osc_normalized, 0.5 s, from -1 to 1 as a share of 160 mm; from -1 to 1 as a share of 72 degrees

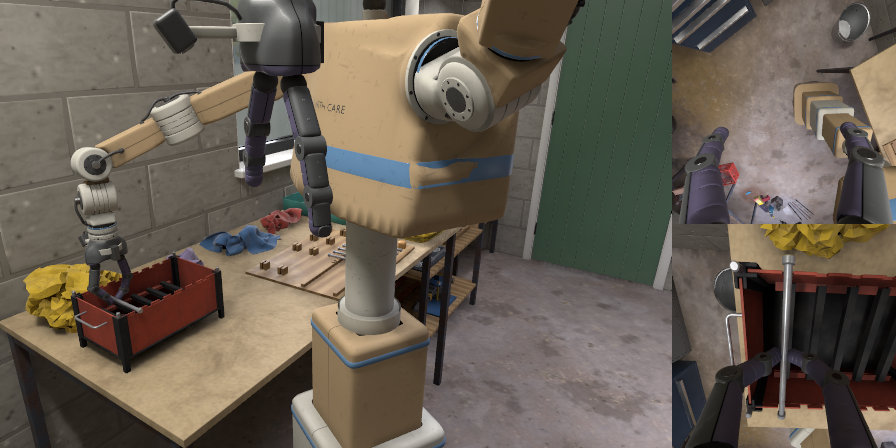R 454 -368 139, 0 0 -100, -88 -48 0, 3, tips 0 -10 146, 0 10 146. L 321 361 559, 0 0 -100, 0 -100 0, 126, tips 0 75 146, 0 -74 147. Base. Camera 462 731 672, -44 -83 -34, -89 46 1

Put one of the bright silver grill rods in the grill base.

[-0.001, -0.003, 0.058, 0.000, 0.000, 0.000, 0.99, 0.000, 0.000, 0.000, 0.000, 0.000, 0.000, 0.000, 0.000, 0.000, 0.000, 0.000, 0.000, -1.00, 0.000, 0.000, 0.000, 0.000, 0.000, 0.000, 0.000, 0.000, 0.000]
